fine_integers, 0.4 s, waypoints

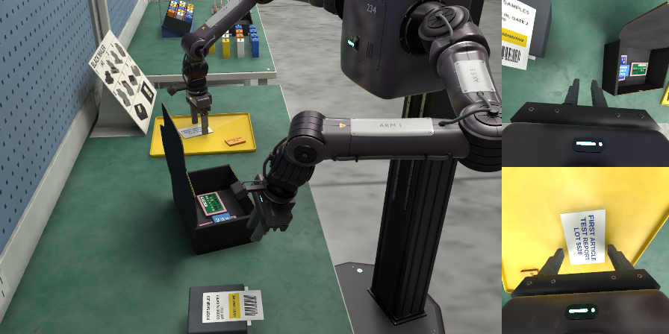R 433 -501 24, 0 0 -100, 12 -99 0, 85. L 506 249 141, 23 -34 -91, -8 -94 33, 22. Base. Camera 792 1043 806, -28 -81 -52, -94 34 -1
43317,-50145,2392,-31334,-1852,53,8457,50564,24929,14134,27740,-494,3445,2214,0,0,0

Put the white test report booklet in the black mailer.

43317,-50145,1592,-31336,-1988,-1,8457,50528,24961,14123,27770,-461,3449,2214,1,0,2
